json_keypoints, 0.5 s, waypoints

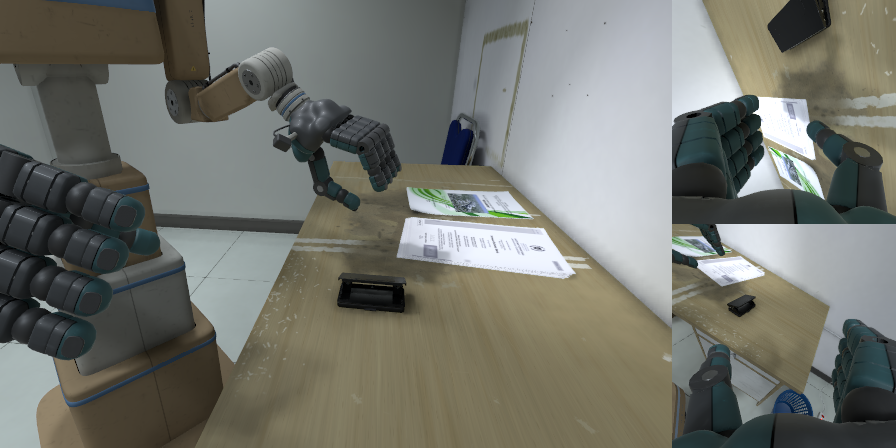R 594 -76 195, 48 76 -43, 87 -37 32, 156, tips 0 -96 181, 43 93 184, 14 93 184, -14 93 184, -43 93 184. L 489 353 144, 61 37 -70, -68 -19 -70, 67, tips 0 48 180, 43 -45 183, 14 -45 183, -14 -45 183, -43 -45 183. Camera 935 -125 345, -68 62 -39, 67 74 1
{"right": {"points": [536.4, -167.7, 247.0, 517.2, -43.9, 166.6, 671.1, -108.8, 223.2], "thumb": [0.0, -95.8, 180.6], "index": [42.7, 92.8, 183.7], "middle": [14.2, 92.8, 183.7], "ring": [-14.2, 92.8, 183.7], "little": [-42.7, 92.8, 183.7]}, "left": {"points": [415.7, 309.1, 228.0, 459.8, 344.5, 113.7, 519.1, 361.4, 174.7], "thumb": [0.0, 47.7, 179.8], "index": [42.7, -44.8, 183.1], "middle": [14.2, -44.8, 183.1], "ring": [-14.2, -44.8, 183.1], "little": [-42.7, -44.8, 183.1]}}

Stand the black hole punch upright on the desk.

{"left": {"points": [458.7, 263.7, 212.6, 489.8, 309.6, 96.5, 565.6, 280.8, 142.9], "thumb": [0.0, 51.3, 179.9], "index": [42.7, -48.0, 183.4], "middle": [14.2, -48.0, 183.4], "ring": [-14.2, -48.0, 183.4], "little": [-42.7, -48.0, 183.4]}}
